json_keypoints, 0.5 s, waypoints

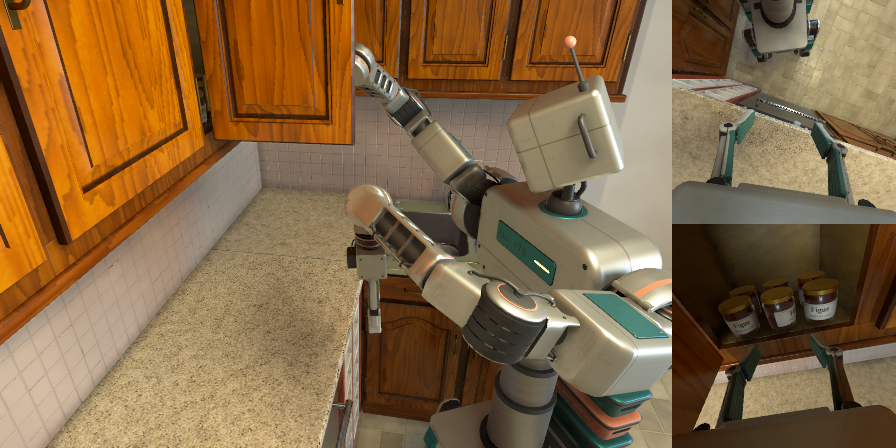R 647 -441 656, 85 -40 -35, -43 -90 1, 86. L 479 -10 274, -6 -1 -100, 32 95 -3, 96. Camera 762 766 932, -22 -85 -47, -97 26 -2
{"right": {"points": [545.1, -392.3, 697.8, 669.2, -393.0, 655.5, 624.1, -488.5, 656.4]}, "left": {"points": [486.5, -8.8, 393.7, 497.0, 45.3, 272.3, 460.4, -64.7, 275.5]}}

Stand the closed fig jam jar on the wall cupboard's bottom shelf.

{"done": true}
